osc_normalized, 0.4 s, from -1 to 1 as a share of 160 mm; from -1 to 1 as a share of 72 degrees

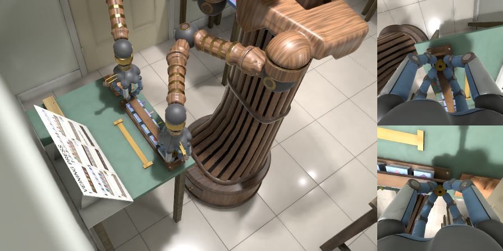R 515 -225 88, 1 0 -100, -50 -87 0, 27, tips 0 -23 179, 24 0 179, 0 23 179, -23 0 180. L 473 170 89, 0 0 -100, 77 64 0, 32, tips 0 26 179, 25 0 179, 0 -25 179, -25 0 179. Camera 831 803 1383, -31 -47 -83, -88 48 6

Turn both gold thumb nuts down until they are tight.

[0.000, -0.002, -0.001, 0.003, 0.002, -0.500, 0.91, 0.000, 0.042, -0.021, -0.062, 0.000, -0.029, 0.000, -0.057, -0.034, 0.063, 0.002, -0.035, 0.002, -0.002, -0.001, -0.002, -0.002, -0.525, 0.79, 0.000, -0.017, 0.001, -0.034, 0.000, 0.001, 0.000, 0.034, 0.001, 0.034, 0.000, 0.001]
